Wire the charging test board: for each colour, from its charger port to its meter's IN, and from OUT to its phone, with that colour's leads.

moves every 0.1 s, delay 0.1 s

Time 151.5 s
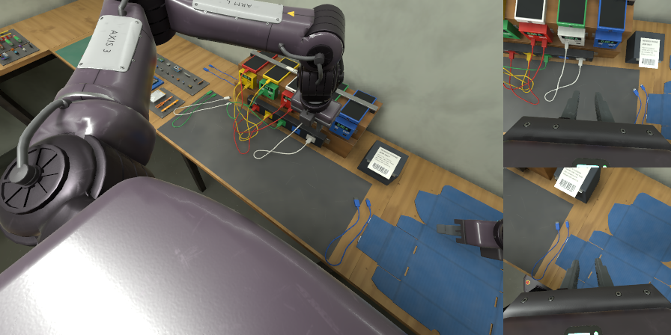C559 R617628286503594534600500490028e617552191 L545615357523593528577500437028e455536350

B496462500
B496468500
B497474500
B498480500
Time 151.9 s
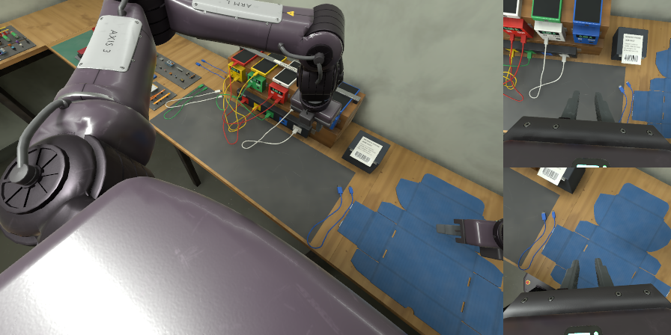C559 R617628286503594534600500490028e618552190 L545615358523593528577499437028e455536349

B499487500
B499493500
hold
hold
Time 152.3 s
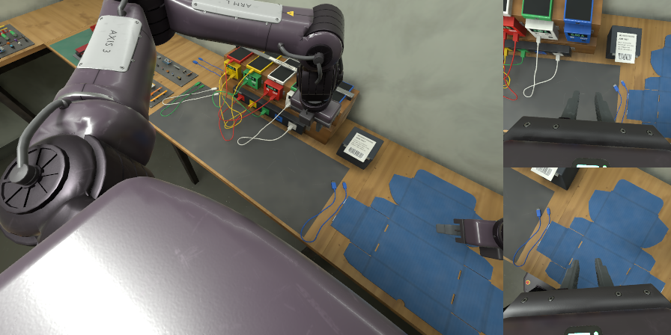C559 R617628286504594534600500490028e619552189 L545615358523593527577499437028e456536348

hold
hold
hold
R496504502500500500497 L504504496
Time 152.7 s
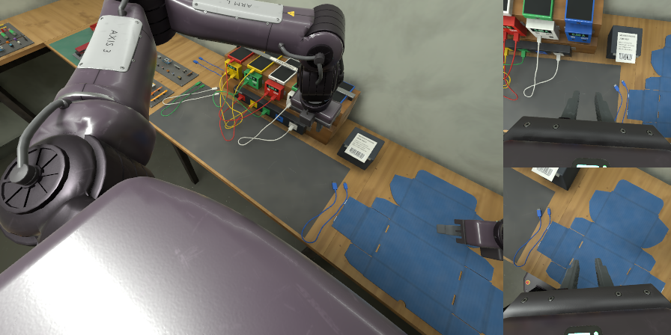C559 R617628285504594534600500490028e619551188 L545615357523593527577499437028e457536347

R491511506 L509511493501500501500
R485522511 L518522488
R480530516500499500500 L526530484500499500500
R476536519 L531536481500496500500
